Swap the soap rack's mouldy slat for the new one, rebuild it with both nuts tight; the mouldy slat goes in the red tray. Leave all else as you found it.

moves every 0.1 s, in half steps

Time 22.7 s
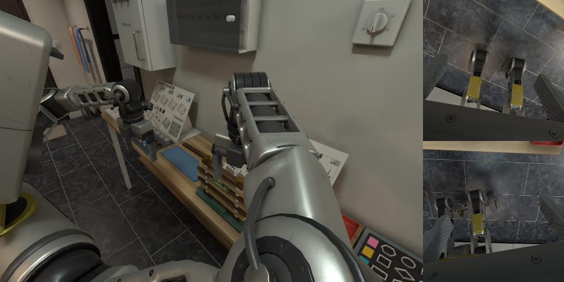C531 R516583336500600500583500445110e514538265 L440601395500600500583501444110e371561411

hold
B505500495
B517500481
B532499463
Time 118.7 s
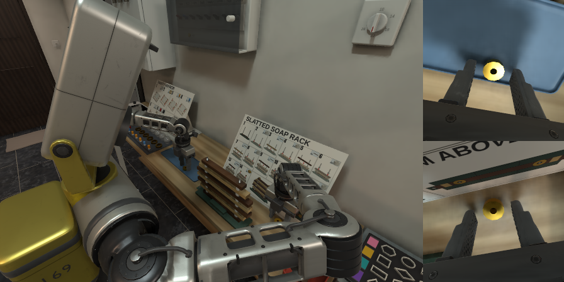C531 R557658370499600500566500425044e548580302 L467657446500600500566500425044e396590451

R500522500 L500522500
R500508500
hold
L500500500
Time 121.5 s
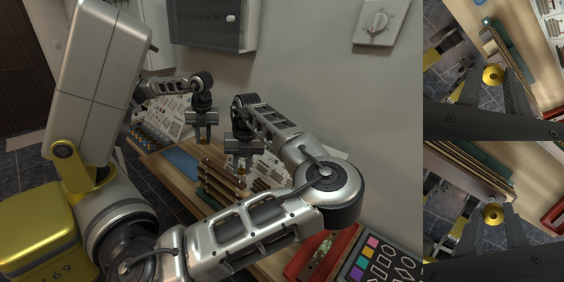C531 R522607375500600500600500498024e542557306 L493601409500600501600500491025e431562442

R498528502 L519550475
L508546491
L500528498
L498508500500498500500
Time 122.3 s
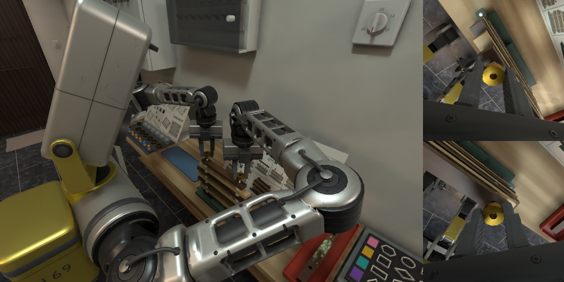C531 R521610375500600500600500502024e542558306 L495610405500600500600500492025e434566442

R500506500 L502506502
R500506500 L500506500
R500508500 L500508500
R500510500 L500510500
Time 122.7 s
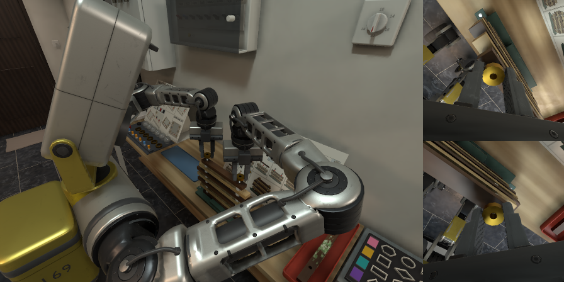C531 R521612375500600500600500502024e543559306 L495612405500600500600500492025e434566442

R500510500 L500510500
R500510500 L500510500
R500508500 L500508500e498496500
R500504500500506500500 L500506500500506500500
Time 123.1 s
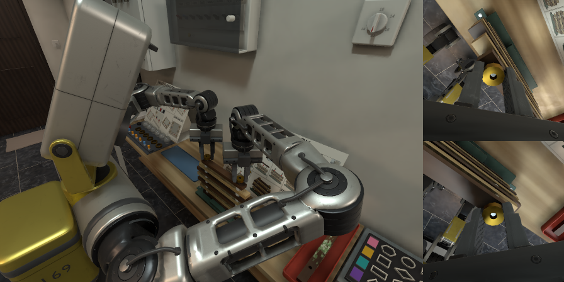C531 R521613375500600500600500502024e543560306 L495613405500600500600500492025e433567443

R500504500500544500500 L500504500500538500500
R500504500500586500500e494484497 L500504502500570500500
R500504500500606500500 L500504502500584500500
R500504500500610500500 L500504502500588500500
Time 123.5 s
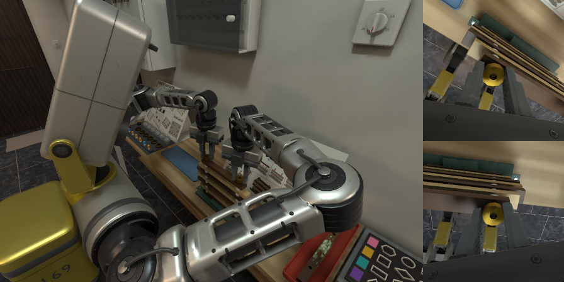C531 R521613375500600500588500452024e542557306 L495614405500600500588500452025e434568443

R500504500500612500500e492482499 L500504502500590500500
R500504500500612500500 L500504502500590500500
R500504500500610500500e490478498 L500504502500588500500
R500504500500604502500 L500504502500588500500
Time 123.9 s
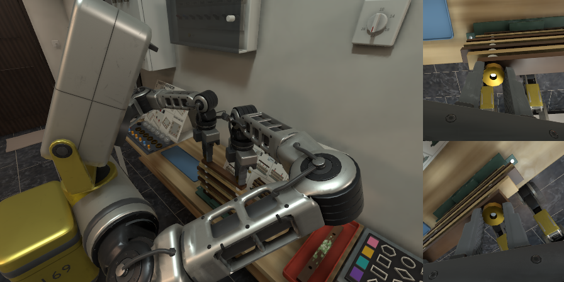C531 R521613375500600500515500401024e540553306 L495614405500600500532500405024e434571443

R502504500500566502500 L498504502500588500500
R500504500500524500500 L498504502500584500500e502508500
L497504504502554500500
hold
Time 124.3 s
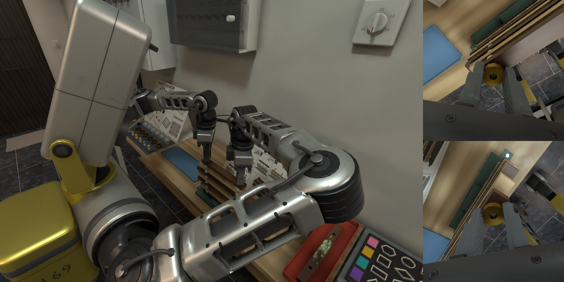C531 R521613375500600500496500400024e539552305 L495614405501600500485500401024e435572443

hold
hold
R500500500 L500500500500500500500
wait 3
R500500502500500500520 L500500502500500500520
hold
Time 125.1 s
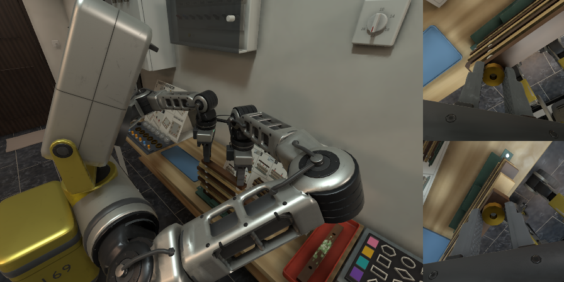C531 R521613375500600500496500400044e539552305 L495614405500600500485500401033e435573443

hold
hold
R501500494500498500500 L500500502500498500500
R501502484500490500500 L500502512500490500500
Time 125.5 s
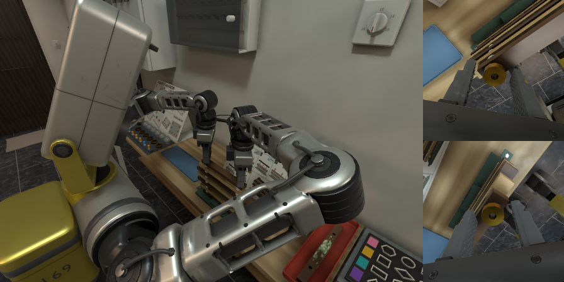C531 R521614375500600500496500400044e540552305 L495614405500600500486500401044e435573443

R505502481500482500500 L495502517502482502500
R518502489500480500500 L482500511500480502500
R525502496500480500500 L474500508500480500500
R528502489498482500500 L473500514502480500500
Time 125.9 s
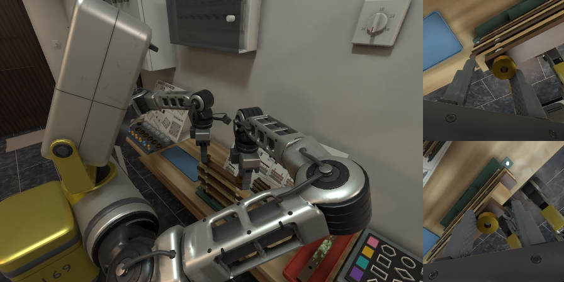C531 R525614373500600501512501401046e541554302 L491614408500600499501499400045e431573445

R526502480498482500500 L478500523502480500500
R519502473498480500500 L485500528502478500500
R507502469498478500500 L495500530502478500500
R498502473498478500500 L503500527500480500500
